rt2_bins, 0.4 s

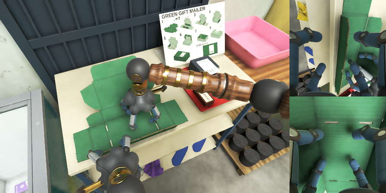R 733 -50 854, 0 0 -100, -59 81 0, 92, tips 0 -56 179, 56 0 179, 0 56 179, -56 0 179. L 593 133 909, 58 -8 -81, 64 66 39, 100, tips 0 60 179, 59 0 179, 0 -59 178, -60 0 179. Base. Camera 362 152 1530, 53 -32 -78, -53 -85 0

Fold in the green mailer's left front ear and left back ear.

0 124 129 127 128 128 128 133 128 128 128 128 128 128 128 128 128 128 128 128 144 162 140 121 184 204 120 128 128 128 128 128 128 128 128 128 128 128 128 128 128 128
